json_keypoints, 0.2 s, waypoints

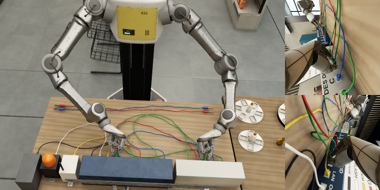R 758 -68 51, 83 0 -56, 1 100 0, 1, tips 16 38 135, 18 62 137, 7 49 67, -12 47 60. L 763 368 51, 83 -1 -55, 1 100 0, 1, tips 16 -38 134, 18 -62 134, 7 -49 68, -11 -46 60. Base. Camera 1385 49 1246, -65 0 -76, -3 100 3
{"right": {"points": [659.0, -67.1, 117.7, 758.4, -78.0, 50.5, 758.5, -57.2, 50.6], "thumb": [16.5, 38.3, 134.8], "index": [17.9, 62.2, 137.0], "middle": [7.2, 48.5, 67.4], "ring": [-11.6, 47.0, 60.1]}, "left": {"points": [663.3, 368.8, 117.8, 763.3, 378.7, 51.4, 763.2, 357.3, 51.4], "thumb": [16.5, -37.7, 133.7], "index": [17.8, -62.0, 134.2], "middle": [6.9, -48.6, 67.5], "ring": [-11.1, -46.3, 60.2]}, "base": [0.0, 0.0, 0.000]}

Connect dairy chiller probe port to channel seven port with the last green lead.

{"right": {"points": [670.4, -68.6, 116.6, 769.9, -79.4, 49.5, 770.0, -59.4, 49.6], "thumb": [21.0, 61.7, 125.9], "index": [21.4, 37.1, 126.0], "middle": [7.2, 48.5, 67.8], "ring": [-11.1, 46.2, 60.5]}, "left": {"points": [673.0, 369.0, 116.6, 773.0, 378.4, 50.2, 772.9, 358.4, 50.2], "thumb": [11.5, -59.7, 125.1], "index": [21.0, -40.4, 125.2], "middle": [6.9, -47.9, 68.3], "ring": [-11.0, -45.5, 60.8]}, "base": [0.2, 0.0, 0.000]}
